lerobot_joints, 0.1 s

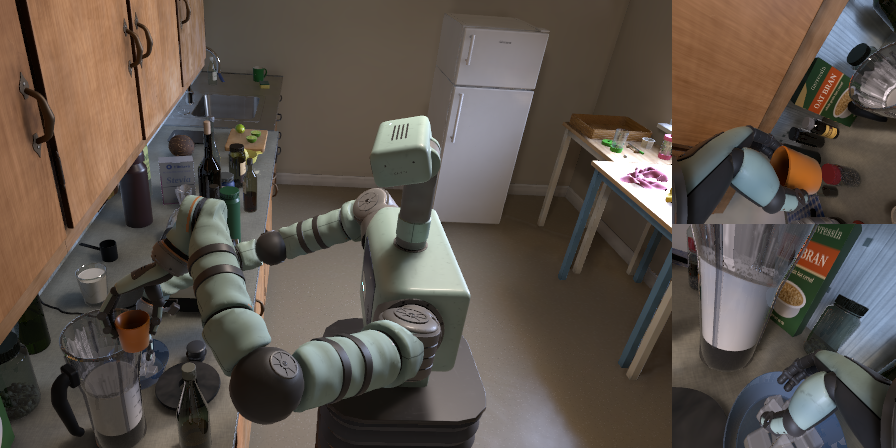R joints 56 22 -43 49 91 -58 10, 604 -71 76, -17 30 -94, 87 49 0, 38, tips 13 14 104, 18 65 105, 4 64 105. L joints 97 66 -61 110 121 -142 118, 472 246 464, 3 34 -94, -97 -23 -11, 42, tips 13 -12 104, 18 -67 105, 4 -66 105. Torso joints 411. Base. Camera 215 881 1036, -6 -86 -50, -100 3 7
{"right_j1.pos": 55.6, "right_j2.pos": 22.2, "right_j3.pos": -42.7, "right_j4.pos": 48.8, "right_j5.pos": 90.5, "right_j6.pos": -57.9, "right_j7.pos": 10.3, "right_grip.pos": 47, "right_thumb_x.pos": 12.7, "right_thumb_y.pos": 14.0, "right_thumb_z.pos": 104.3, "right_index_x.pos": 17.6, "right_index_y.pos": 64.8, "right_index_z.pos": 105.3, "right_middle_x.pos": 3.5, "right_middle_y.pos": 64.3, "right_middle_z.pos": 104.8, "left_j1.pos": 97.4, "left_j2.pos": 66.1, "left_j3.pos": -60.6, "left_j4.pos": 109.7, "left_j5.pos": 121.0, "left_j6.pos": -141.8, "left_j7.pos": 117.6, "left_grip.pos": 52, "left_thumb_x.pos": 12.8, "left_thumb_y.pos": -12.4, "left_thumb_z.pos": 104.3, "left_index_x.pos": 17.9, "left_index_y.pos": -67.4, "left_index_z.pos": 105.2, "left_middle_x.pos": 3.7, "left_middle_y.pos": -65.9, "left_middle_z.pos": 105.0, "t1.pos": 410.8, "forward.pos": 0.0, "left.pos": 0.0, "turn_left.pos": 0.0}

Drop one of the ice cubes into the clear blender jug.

{"right_j1.pos": 55.1, "right_j2.pos": 20.2, "right_j3.pos": -41.6, "right_j4.pos": 44.3, "right_j5.pos": 91.6, "right_j6.pos": -56.3, "right_j7.pos": 4.1, "right_grip.pos": 47, "right_thumb_x.pos": 12.8, "right_thumb_y.pos": 14.3, "right_thumb_z.pos": 104.3, "right_index_x.pos": 17.6, "right_index_y.pos": 65.0, "right_index_z.pos": 105.4, "right_middle_x.pos": 3.5, "right_middle_y.pos": 64.4, "right_middle_z.pos": 104.9, "left_j1.pos": 97.5, "left_j2.pos": 66.1, "left_j3.pos": -60.6, "left_j4.pos": 109.7, "left_j5.pos": 121.0, "left_j6.pos": -141.8, "left_j7.pos": 117.7, "left_grip.pos": 34, "left_thumb_x.pos": 13.9, "left_thumb_y.pos": -25.6, "left_thumb_z.pos": 102.3, "left_index_x.pos": 17.0, "left_index_y.pos": -57.5, "left_index_z.pos": 104.1, "left_middle_x.pos": 3.8, "left_middle_y.pos": -61.2, "left_middle_z.pos": 103.5, "t1.pos": 410.8, "forward.pos": 0.1, "left.pos": -0.1, "turn_left.pos": 0.0}
